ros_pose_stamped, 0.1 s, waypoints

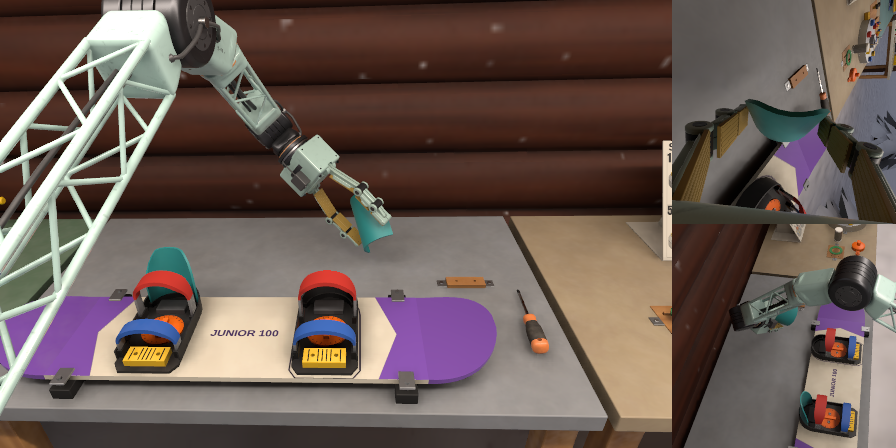R 874 -389 136, -34 -69 -64, -44 -49 76, 108. Camera -93 -367 717, 86 5 -51, 4 -100 -3
pose: {position: {x: 0.8738, y: -0.3888, z: 0.1355}, orientation: {x: 0.860, y: -0.283, z: -0.058, w: 0.421}}
gripper: {position: 0.1080}

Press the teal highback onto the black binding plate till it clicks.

pose: {position: {x: 0.8527, y: -0.3777, z: 0.1425}, orientation: {x: 0.814, y: -0.423, z: -0.035, w: 0.397}}
gripper: {position: 0.0982}
